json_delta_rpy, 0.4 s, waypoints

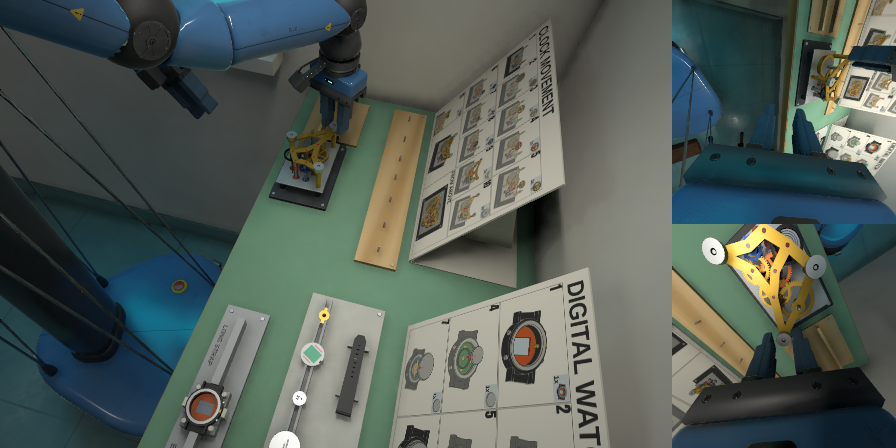R 545 131 956, 0 0 -100, -75 66 0, 27. L 297 137 988, 58 -21 -79, 71 -35 61, 27. Base. Camera 478 -520 1520, 8 58 -81, 100 -6 5

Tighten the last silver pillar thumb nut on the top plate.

{"right": {"position": {"x": 0.0, "y": 0.0, "z": 0.9}, "rotation": {"roll": 0.1, "pitch": 0.1, "yaw": 50.6}}, "left": {"position": {"x": -0.2, "y": 0.0, "z": 0.0}}, "base": {"forward": 0.1, "left": -0.1, "turn_left": 0.0}}
